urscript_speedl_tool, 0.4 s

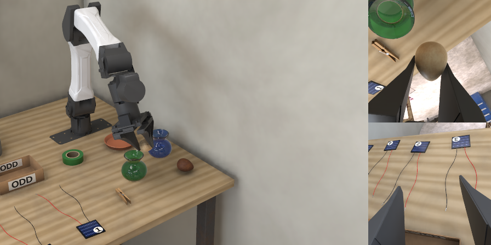R -660 840 1144, 81 37 -45, -51 7 -86, 75. L -93 838 1431, 30 92 -23, 94 -33 -12, 36. Camera 962, 1 47 88, 100 -1 0

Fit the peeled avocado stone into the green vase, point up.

speedl(in_tool([0.000, 0.000, 0.000, 0.00, 0.00, 0.00]), a=5) # right
rq_move(0) # right
speedl(in_tool([0.053, -0.065, -0.015, -0.17, -0.49, -0.81]), a=5) # left
rq_move(139) # left
